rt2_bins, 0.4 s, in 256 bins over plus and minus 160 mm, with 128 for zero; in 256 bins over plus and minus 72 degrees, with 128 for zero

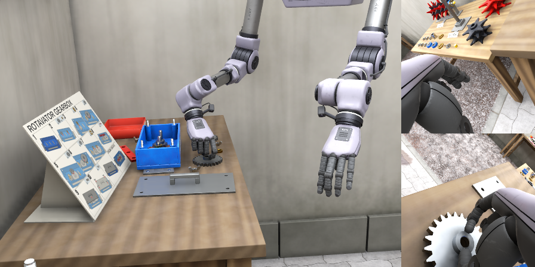R 405 -255 835, 1 0 -100, 56 83 0, 13, tips 15 25 109, 22 63 110, 5 45 63, -12 43 56, -28 40 51. L 596 242 916, 0 0 -100, -100 0 0, 96, tips 15 12 123, 26 -105 124, 5 -106 125, -16 -106 122, -40 -102 103. Base. Camera 1624 567 1369, -79 -54 -29, -55 83 -5

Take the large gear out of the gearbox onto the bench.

0 128 128 130 128 128 128 255 127 121 132 128 135 133 128 128 128 128 128 128 128 128 128 128 128 128 128 128 128 0 128 128 128 128 128 128 128 128 128 128 128 128 128 128 128 128 128 128
